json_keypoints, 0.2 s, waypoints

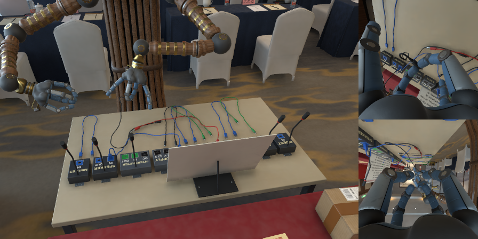R 534 -357 220, 0 89 -45, -71 32 63, 37, tips 0 -29 179, 29 0 179, 0 28 179, -29 0 179. L 518 -77 177, 25 -32 -91, -87 34 -36, 4, tips 0 12 161, 121 0 176, -1 -12 161, -116 0 176. Base. Camera 1773 -47 965, -79 15 -60, 19 98 0
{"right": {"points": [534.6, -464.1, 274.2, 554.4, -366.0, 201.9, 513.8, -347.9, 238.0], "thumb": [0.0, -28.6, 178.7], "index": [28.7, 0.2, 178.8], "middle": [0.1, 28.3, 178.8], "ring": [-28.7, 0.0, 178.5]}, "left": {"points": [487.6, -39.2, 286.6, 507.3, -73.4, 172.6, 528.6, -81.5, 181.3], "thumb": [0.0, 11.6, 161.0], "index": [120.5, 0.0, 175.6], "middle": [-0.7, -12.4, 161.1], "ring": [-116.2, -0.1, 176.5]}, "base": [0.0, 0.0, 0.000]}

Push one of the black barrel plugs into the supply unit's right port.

{"right": {"points": [532.1, -426.3, 262.7, 551.8, -322.9, 198.4, 511.3, -307.7, 235.8], "index": [29.1, 0.2, 178.9], "middle": [0.1, 28.3, 178.6], "ring": [-28.7, 0.0, 178.4]}, "left": {"points": [496.3, -28.4, 284.5, 510.1, -72.9, 173.5, 528.6, -77.5, 179.4], "thumb": [0.0, -3.3, 148.3], "index": [120.5, 0.0, 175.7], "middle": [-0.2, 11.2, 140.3], "ring": [-115.9, -0.1, 176.6]}}
